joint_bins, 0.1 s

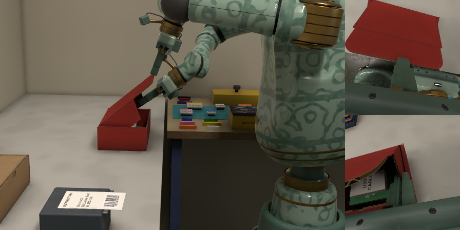R joints 77 55 -103 129 28 -85 122, 498 -208 899, 81 3 -59, 2 -100 -2, 2. L joints 105 -9 -93 85 112 -107 132, 453 -122 1014, 34 1 -94, 4 -100 0, 0. Torso joints 311. Base. Camera 335 1368 1260, 4 -97 -25, -100 -5 2

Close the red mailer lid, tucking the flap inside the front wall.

129 130 126 129 126 131 123 60 128 127 128 127 127 128 128 0 128 128 128 128
